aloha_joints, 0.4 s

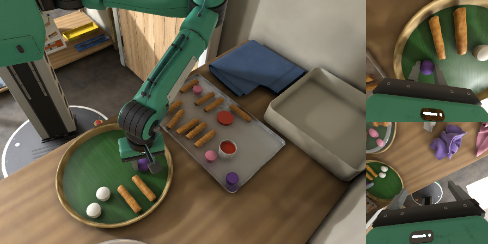R joints 108 31 -90 98 -74 96 -112, 568 -107 1052, 0 0 -100, 0 -100 0, 110. L joints 94 58 -109 110 86 -74 45, 534 312 803, -1 0 -100, -12 -99 0, 35. Torso joints 548. Base. Camera 889 240 1475, -54 28 -79, 38 92 6
[1.633, 1.017, -1.908, 1.921, 1.506, -1.292, 0.784, 0.32, 1.878, 0.544, -1.577, 1.710, -1.290, 1.684, -1.960, 1.00, 0.548, 0.000, 0.000, 0.000]

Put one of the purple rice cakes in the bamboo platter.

[1.653, 1.026, -1.893, 1.933, 1.525, -1.319, 0.783, 0.40, 1.879, 0.544, -1.577, 1.711, -1.290, 1.684, -1.960, 1.00, 0.548, 0.000, 0.000, 0.000]
